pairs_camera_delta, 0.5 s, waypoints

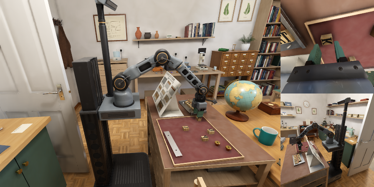R 415 144 965, 4 93 37, 10 37 -92, 40. Base. Camera 574, -3 -93 -38

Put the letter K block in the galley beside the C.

position x=+1 y=+24 z=+10 | base forward=+0 left=+0 turn_left=+0.0
